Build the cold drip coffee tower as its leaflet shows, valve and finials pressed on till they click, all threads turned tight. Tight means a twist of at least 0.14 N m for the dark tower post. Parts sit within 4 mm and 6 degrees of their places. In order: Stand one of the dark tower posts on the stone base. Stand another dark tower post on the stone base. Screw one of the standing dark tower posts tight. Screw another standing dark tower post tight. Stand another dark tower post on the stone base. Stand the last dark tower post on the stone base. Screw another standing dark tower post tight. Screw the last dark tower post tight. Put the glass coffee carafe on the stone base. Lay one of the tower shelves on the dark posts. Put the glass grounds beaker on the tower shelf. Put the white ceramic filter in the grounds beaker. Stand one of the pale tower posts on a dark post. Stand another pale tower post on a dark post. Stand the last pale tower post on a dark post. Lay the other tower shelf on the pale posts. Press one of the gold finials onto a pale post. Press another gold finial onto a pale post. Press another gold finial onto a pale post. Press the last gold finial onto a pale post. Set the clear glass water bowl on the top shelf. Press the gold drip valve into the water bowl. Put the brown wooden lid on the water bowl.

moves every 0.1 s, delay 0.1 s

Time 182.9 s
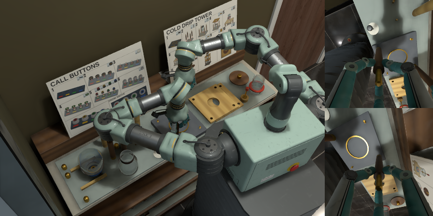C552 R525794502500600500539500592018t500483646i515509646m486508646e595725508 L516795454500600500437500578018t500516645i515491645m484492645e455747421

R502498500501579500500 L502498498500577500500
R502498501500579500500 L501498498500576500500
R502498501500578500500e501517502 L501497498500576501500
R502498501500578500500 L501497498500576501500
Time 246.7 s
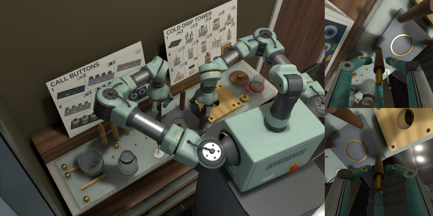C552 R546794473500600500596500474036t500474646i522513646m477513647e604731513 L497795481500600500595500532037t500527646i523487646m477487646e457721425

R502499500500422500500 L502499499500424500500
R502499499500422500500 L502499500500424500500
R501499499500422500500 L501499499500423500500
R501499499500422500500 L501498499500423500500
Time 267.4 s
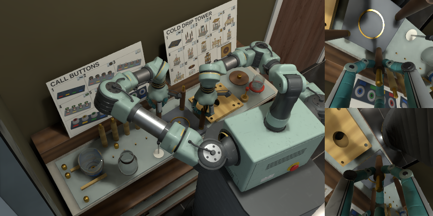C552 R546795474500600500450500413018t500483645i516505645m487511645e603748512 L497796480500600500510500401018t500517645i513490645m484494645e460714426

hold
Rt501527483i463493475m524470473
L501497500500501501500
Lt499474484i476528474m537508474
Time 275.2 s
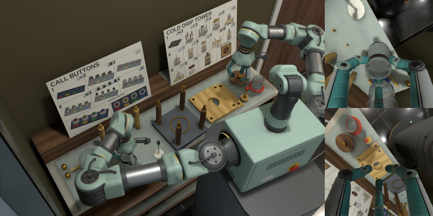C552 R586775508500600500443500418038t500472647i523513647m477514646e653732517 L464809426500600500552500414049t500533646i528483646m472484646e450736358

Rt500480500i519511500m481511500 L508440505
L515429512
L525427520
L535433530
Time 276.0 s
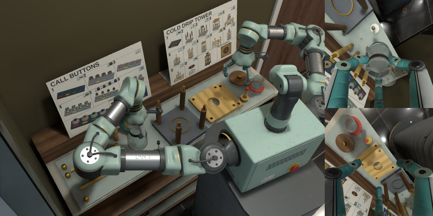C552 R586775508500600500443500418091t500446647i547527647m453527647e654732517 L478774439499600500552500414049t500533646i528483646m473484646e448720375

L558464550
L559464550
L559465551
L559470551
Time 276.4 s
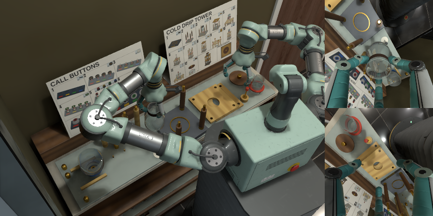C552 R586775508500600500443500418091t500446647i547527647m453527647e653732517 L496762454499600500552500414049t500533646i528483646m473484646e453707400

L560480552
L554502546
L544530537
L529555524
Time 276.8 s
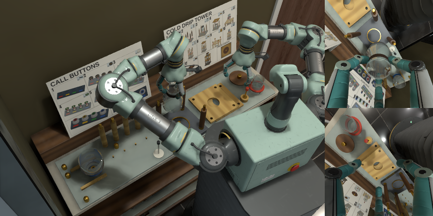C552 R586775508500600500443500418091t500446647i547527647m453527647e653732517 L514756471499600499552500414049t500533646i528483646m473484646e464699423

L515572513
L505579504t500472487i466521479m532521480
L501580499
L500573498
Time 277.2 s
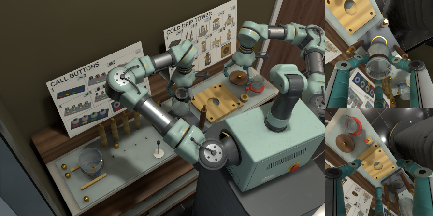C552 R586775508500600500443500418091t500446647i547527647m453527647e654732517 L522775478499600499552500414049t500533646i528483646m473484646e467710435

L500561498
L500542498
L500523498
hold
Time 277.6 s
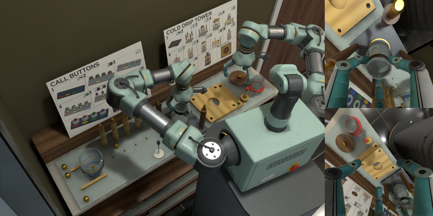C552 R586775508500600500443500418091t500446647i547527647m453527647e654732517 L522797478499600500552500414049t500533646i528483646m472484645e466723438

hold
hold
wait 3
R499499498 L500499499
hold
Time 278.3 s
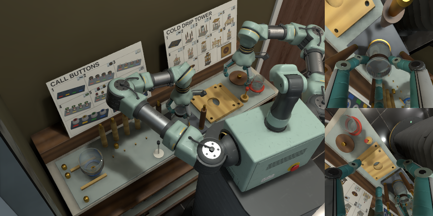C552 R586775508500600500443500418091t500446647i547527647m453527647e654732517 L521799478500600500552500414049t500533646i528483646m472484645e465725439

hold
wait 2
L500499498
L501500497
L501501497501500500500
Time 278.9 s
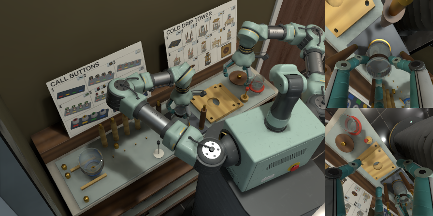C552 R586775508500600500443500418091t500446647i547527647m453527647e653732517 L521800478500600500552500414049t500533646i528483646m472484645e465725439

L501503497i466522479
L500504498
L500506498
L500506499e498510500
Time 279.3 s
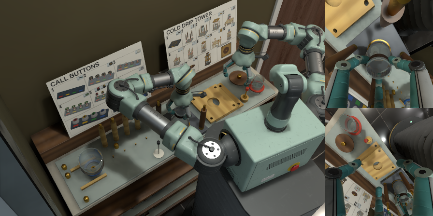C552 R586775508500600500443500418091t500446647i547527647m453527647e653732517 L521801477500600501552501414049t500533646i528483646m472484645e465726438

L500506499
hold
hold
L501500499
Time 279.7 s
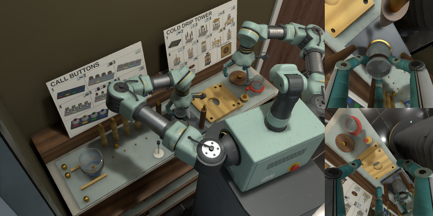C552 R586775508500600500443500418091t500446647i547527647m453527647e653732517 L521803477500600501552501414049t500533646i528483646m472484645e465729438

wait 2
Lt500485495i481512492m518512493
Lt500500501i500500501m501500500
Lt500501500i501499500m499499500
Lt500502500i502499500m498499500
Lt500503500i503499500m498499500
L500498499t500507500i506497500m494497500
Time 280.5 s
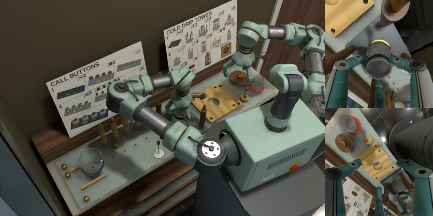C552 R586775508500600500443500418091t500446647i547527647m453527647e653732517 L521803477500600501552501414055t500535646i531482646m470482646e465729438

L500486499t500507500i506497500m493496500
L499471498m494497500
L494452495500499500500
L486440491500498500500
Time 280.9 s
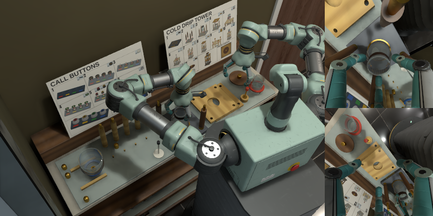C552 R586775508500600500443500418091t500446647i547527647m453527647e653732517 L521799477500600501552501414068t500542646i536479646m463479646e465727438

L472439484500496500500
L457447477500494500500m500500501
L445463470500492500500
L437477464499491500500
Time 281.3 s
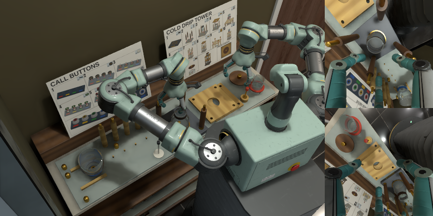C552 R586775508500600500443500418091t500446647i547527647m453527647e653732517 L512781472499600501555501417070t500543646i537479646m463478646e460716428

L436488458499490500500
L438492453499490500500
L442494447500490500500
L447494442500490500500
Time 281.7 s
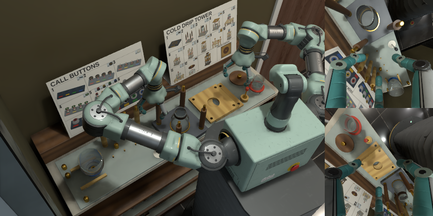C552 R585775507500600500443500418091t500446647i547527647m453527647e653732517 L491776459500600501564500423069t500543646i537479646m463478647e451715405

L452494438500489500500
L456494437499490501500
L463495442499491501500
L471496451499493501500
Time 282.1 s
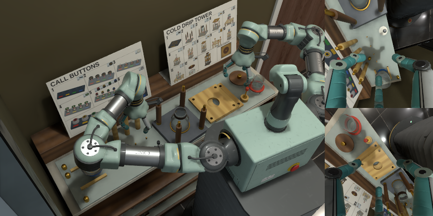C552 R585775507500600500443500418091t500446647i547527647m453527647e653732517 L475775440500600501572501431069t500543646i537479646m463478647e448721378

L482497468499495500500
L491498483
hold
hold
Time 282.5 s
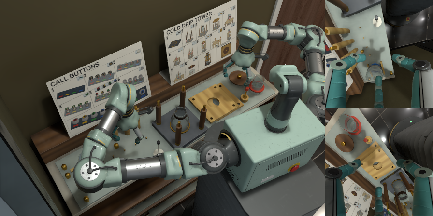C552 R585775507500600500443500418091t500446647i547527647m453527647e653732517 L469774430501600501576500435069t500543646i537479646m463478647e449727364

hold
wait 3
L502498500
hold
hold
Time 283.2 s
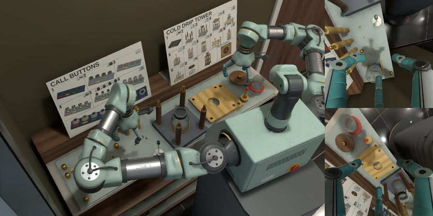C552 R585775507500600500443500418091t500446647i547527647m453527647e653732517 L469774430500600500576500435069t500543646i537479646m463478647e449727363

hold
hold
R500511499500482500500
R499524500500464500500
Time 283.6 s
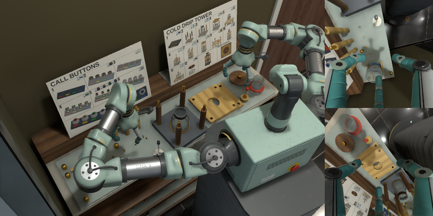C552 R585775507500600500443500418091t500446647i547527647m453527647e653732517 L469774430500600500576500435069t500543646i537479646m463478647e449727364

R498536500500446500500 L501498499
R497541500500438500500
R497544500500434500500
R497545499500433500500
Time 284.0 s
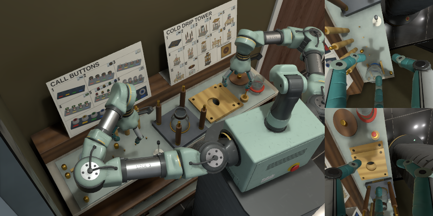C552 R584786508500600500496500400091t500446647i547527647m453527647e653735517 L469774430500600500576500435069t500543646i537479646m463478647e449727364

R497546499500432501500
R497547499500432501500
R496549500500432501500
R497550500500434500500
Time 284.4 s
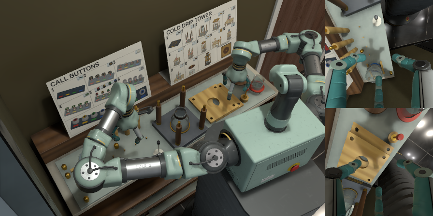C552 R583801508500600500565500424091t500446647i547527647m453527647e653739517 L469774430500600500576500435069t500543646i537479646m463478647e449727363

R497547500500444500500
R498541500500457501500
R499527499500474501500
R501514499
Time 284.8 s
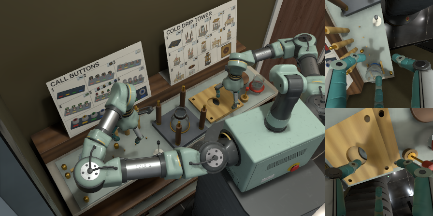C552 R581816508500600499596500474091t500446647i547527647m453527647e650743518 L469774430500600500576500435069t500543646i537479646m463478647e449727363

hold
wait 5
R502499500
hold
hold
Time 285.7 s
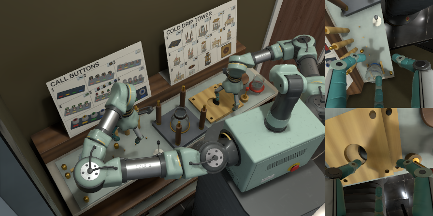C552 R582818508500600499598500480091t500446647i547527647m453527647e650745517 L469774430500600500576500435069t500543646i537479646m463478647e449727363

hold
R501507500
R501516500501499500500
R501523499
R501523499
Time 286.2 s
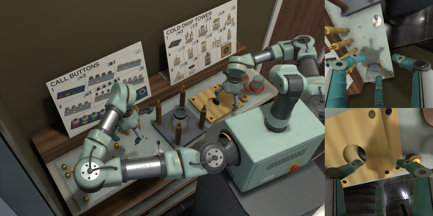C552 R582820508500600500598500480091t500446647i547527647m453527647e650746517 L469774430500600500576500435069t500543646i537479646m463478647e449727363

R501516499
hold
hold
hold
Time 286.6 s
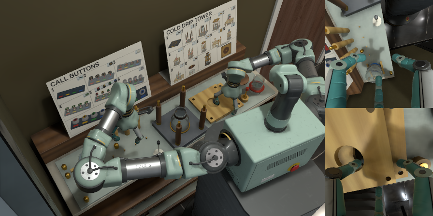C552 R582826508500600500598500481091t500446647i547527647m453527647e649750517 L469774430500600500576500435069t500543646i537479646m463478647e449727363

Rt500504500i497498500m504498500
Rt500511500i490494500m510494500
Rt500512500m510494500
Rt500501500i494497500m501500500
Rt500507498i492495498m509494498
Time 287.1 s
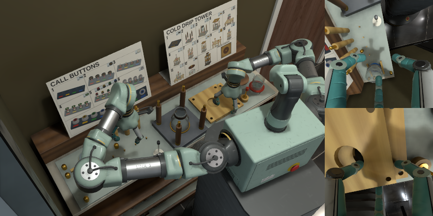C552 R582826508500600500598500481077t500454647i541524647m460523647e649750517 L469774430500600500576500435069t500543646i537479646m463478647e449727363

Rt500520495i477487493m525484492
Rt500532490i464479485m538477483
Rm537477484
R501491500m536477484
R501477499t500529491i467480487m534477485
R500458500t500528492i468481488m533478486
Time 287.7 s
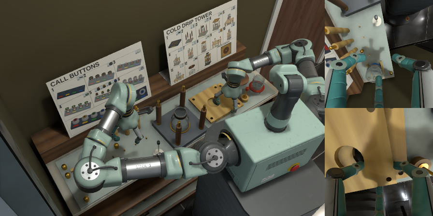C552 R582826508500600500598500481072t500455646i538522646m463523646e649750517 L469774430500600500576500435069t500543646i537479646m463478647e449727363

R500439500
R501426499i469481489m532478487
R501419499t500527492i470482489m531478487
R501416498
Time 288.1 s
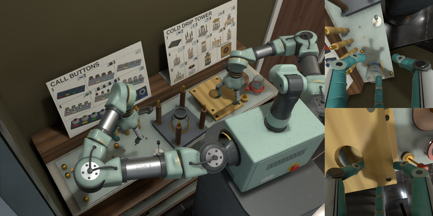C552 R581808508500600500598500481072t500455646i538522646m462523646e650740518 L469774430500600500576500435069t500543646i537479646m463478647e449727363

R500416498
R492423491
R477436479500499500500
R460454466500498500500
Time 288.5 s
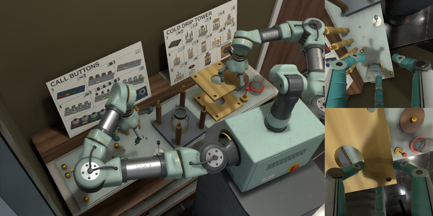C552 R580782507500600500598500481072t500455646i538522646m462522646e651723517 L469774430500600500576500435069t500543646i537479646m463478647e449727363

R447472456500497500500
R440486451
R438493449500498501500i471481489m530477487
R438496448500498501500
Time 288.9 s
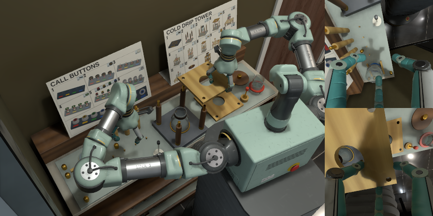C552 R563773494501600501599499484072t500455646i538522646m462522646e633716516 L469774430500600500576500435069t500543646i537479646m463478647e449727363

R440497449500497501500e424504483
R447503455e433508482
R460511465e450514486
R475514478t500529492i470480489m532477487e469513491
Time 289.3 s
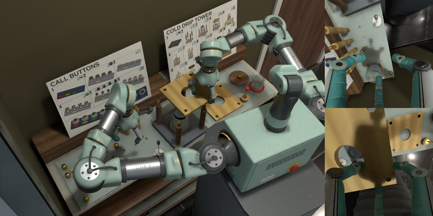C552 R544773478501600501599499486072t500455646i537522646m462522646e608716512 L469774430500600500576500435069t500543646i537479646m463478647e449727364

R488511488
hold
hold
R501499499500499502500
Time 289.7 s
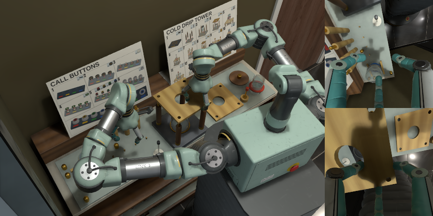C552 R539777474501600501599499486072t500455646i537522646m462522646e600719509 L469774430500600500576500435069t500543646i537479646m463478647e449727364

hold
hold
R502504501500499502500
R502511501500499502500
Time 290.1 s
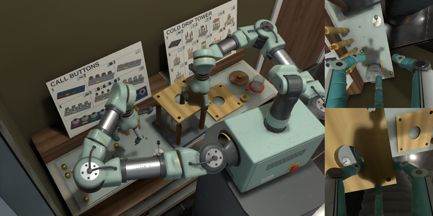C552 R539777474500600500599500487072t500455646i537522646m462522646e600719509 L469774430500600500576500435069t500543646i537479646m463478647e449727364

R502515501500499502500i472480489m531476487
R502515500
R501517500
R502520499
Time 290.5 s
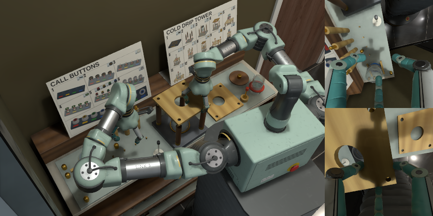C552 R539782475499600500599501488072t500454646i537522646m462521646e601722510 L469774430500600500576500435069t500543646i537479646m463478647e449727364

R501521500
R501518499
R501512500
hold
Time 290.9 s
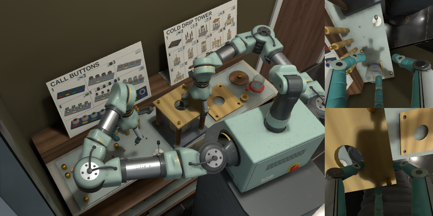C552 R539789475499600500599501488072t500454646i537522646m462521646e601727511 L469774430500600500576500435069t500543646i537479646m463478647e449727364

hold
hold
R501500500500500500500t500515497i485489497m517487496
Rt500501500i500500501m500500501
Rt500499500i501501500m499501500
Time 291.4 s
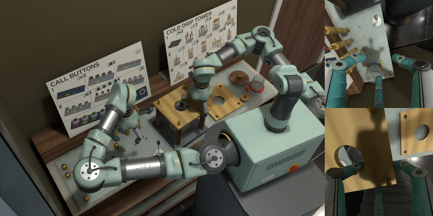C552 R539790475499600500599501488073t500454646i538522646m461522646e601728511 L469774430500600500576500435069t500543646i537479646m463478647e449727364

Rt500498500i502501500m498501500
Rt500497500i503501500m498501500
R502498499t500492500i508504500m494503500
R502490499t500494500m493504500
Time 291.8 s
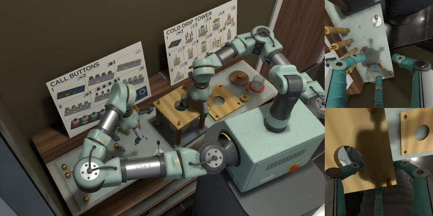C552 R539790475499600500599501488080t500451646i541524646m458524646e601728511 L469774430500600500576500435069t500543646i537479646m463478647e449727364

R502481499t500497500m495503500
R501473499i502501500m498501500
R501471499
R501478499
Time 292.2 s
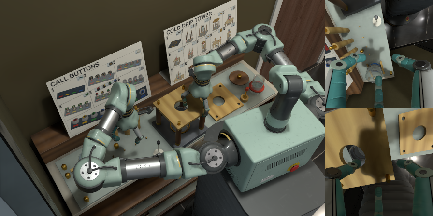C552 R539785475499600500599501488092t500446646i547527646m453527646e601725511 L469774430500600500576500435069t500543646i537479646m463478647e449727364

hold
hold
hold
hold
R509487504t500505500i496497500m504498500
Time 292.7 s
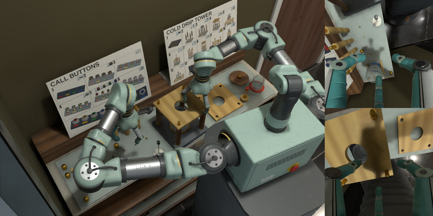C552 R539781475499600500599501488092t500446646i547527646m453527646e601721510 L469774430500600500576500435069t500543646i537479646m463478647e449727364

R518478511t500506500i495497500m506497500
R535478525t500509500i489493500m512494500
R551488537t500503500i497498500m503499500
R562502545t500504500i496498500m504498500
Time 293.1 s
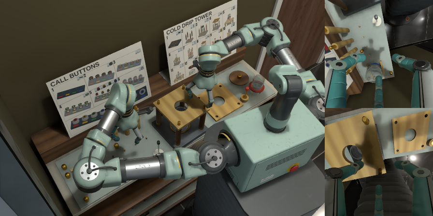C552 R545776479499600501599501488076t500453646i540523646m461523647e606718511 L469774430500600500576500435069t500543646i537479646m463478647e449727364

R567512548t500512498i486492497m514492497
R568518549t500503500i499499500m502499500
R569520549500500499500i502501501 L501499499
R569520548t500495501
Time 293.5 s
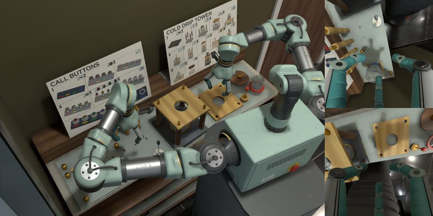C552 R566779495498600500599502488062t500460646i533519646m467519646e631719517 L469774430500600500576500435069t500543646i537479646m463478647e449727364

R569520548
R569521548
R569521549
R568521549500500499500
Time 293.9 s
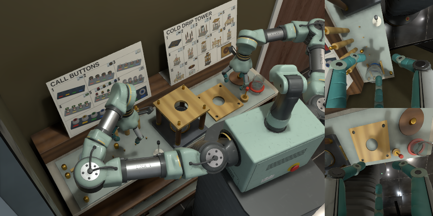C552 R588786511499600500599501488070t500456646i538521647m463522646e656723516 L469774430500600500576500435069t500543646i537479646m463478647e449728363

R568521549
R567523548
R564526545
R552527537
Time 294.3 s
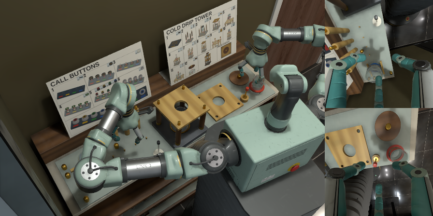C552 R609793526499600500599501488070t500456646i538522647m463522646e676727510 L469774430500600500576500435069t500543646i537479646m463478647e449728363

R539526527
R523519515
hold
R503503502
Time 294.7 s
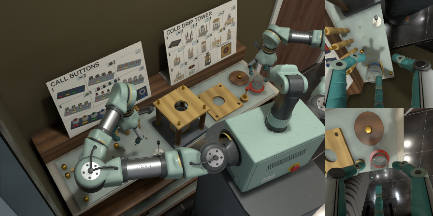C552 R621801535499600499599501488070t500456646i538522647m463522646e684732505 L469774430500600500576500435069t500543646i537479646m463478647e449728363

hold
hold
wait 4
R500499498
hold
